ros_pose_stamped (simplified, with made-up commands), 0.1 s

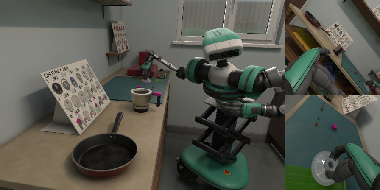R 283 -605 846, 1 1 -100, 89 45 1, 36, tips 15 20 124, 24 70 125, 6 72 125, -10 43 56, -22 41 51. L 378 228 904, -5 -100 -4, -100 5 2, 96, tips 15 22 118, 21 -115 119, 4 -116 120, -13 -116 117, -28 -112 96. Base. Camera 1300 718 1244, -56 -76 -32, -81 59 3
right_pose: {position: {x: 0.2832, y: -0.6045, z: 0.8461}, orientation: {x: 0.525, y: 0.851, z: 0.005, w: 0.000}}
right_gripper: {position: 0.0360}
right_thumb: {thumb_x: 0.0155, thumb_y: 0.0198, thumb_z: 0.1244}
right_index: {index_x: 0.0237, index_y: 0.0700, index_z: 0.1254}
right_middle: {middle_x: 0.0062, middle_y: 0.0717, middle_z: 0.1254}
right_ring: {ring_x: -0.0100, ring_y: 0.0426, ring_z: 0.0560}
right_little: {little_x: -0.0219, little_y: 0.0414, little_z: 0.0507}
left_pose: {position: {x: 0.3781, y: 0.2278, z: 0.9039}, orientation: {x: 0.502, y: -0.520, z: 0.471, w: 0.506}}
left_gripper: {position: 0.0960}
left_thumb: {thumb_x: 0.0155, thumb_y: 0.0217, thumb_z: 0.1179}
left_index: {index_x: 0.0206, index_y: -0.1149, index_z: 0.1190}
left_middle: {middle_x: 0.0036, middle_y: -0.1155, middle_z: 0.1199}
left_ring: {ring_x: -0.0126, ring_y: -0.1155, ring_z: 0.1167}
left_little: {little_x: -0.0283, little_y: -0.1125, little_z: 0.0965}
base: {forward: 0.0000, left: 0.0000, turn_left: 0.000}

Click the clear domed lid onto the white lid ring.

right_pose: {position: {x: 0.2830, y: -0.6046, z: 0.8458}, orientation: {x: 0.525, y: 0.851, z: 0.004, w: -0.001}}
right_gripper: {position: 0.0212}
right_thumb: {thumb_x: 0.0173, thumb_y: 0.0417, thumb_z: 0.1194}
right_index: {index_x: 0.0227, index_y: 0.0600, index_z: 0.1234}
right_middle: {middle_x: 0.0061, middle_y: 0.0606, middle_z: 0.1223}
right_ring: {ring_x: -0.0107, ring_y: 0.0424, ring_z: 0.0557}
right_little: {little_x: -0.0214, little_y: 0.0410, little_z: 0.0513}
left_pose: {position: {x: 0.3783, y: 0.2279, z: 0.9039}, orientation: {x: 0.502, y: -0.520, z: 0.471, w: 0.506}}
left_thumb: {thumb_x: 0.0154, thumb_y: 0.0218, thumb_z: 0.1178}
left_index: {index_x: 0.0214, index_y: -0.1143, index_z: 0.1191}
left_middle: {middle_x: 0.0036, middle_y: -0.1154, middle_z: 0.1199}
left_ring: {ring_x: -0.0126, ring_y: -0.1156, ring_z: 0.1167}
left_little: {little_x: -0.0284, little_y: -0.1128, little_z: 0.0962}
